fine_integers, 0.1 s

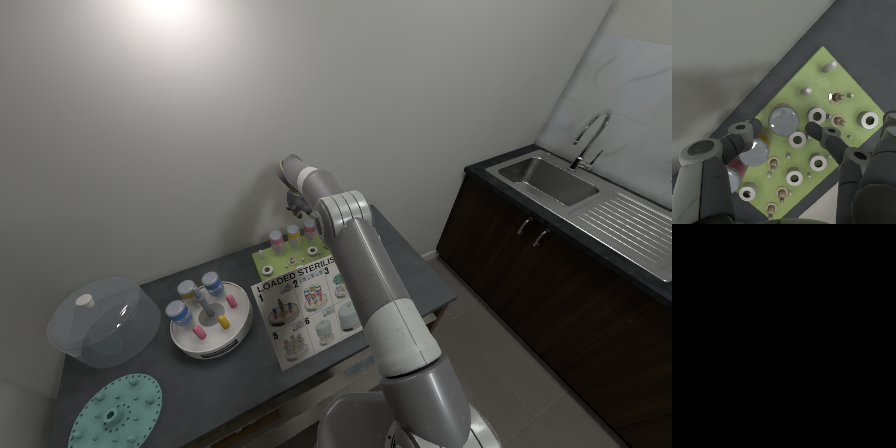R 822 252 156, 24 -10 -97, -39 -92 0, 59, tips 0 -42 176, 30 124 157, 0 40 178, -30 125 157. Base. Camera 22 155 905, 71 -1 -70, -2 -100 0
82180,25156,15570,30018,-6047,3986,5863,0,-4214,17565,3034,12436,15709,0,3979,17802,-3034,12484,15691,0,0,0

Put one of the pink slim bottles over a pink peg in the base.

82385,24966,15550,29980,-6175,3980,5930,0,-4283,17571,3034,12419,15734,0,4005,17806,-3034,12484,15709,20,0,4
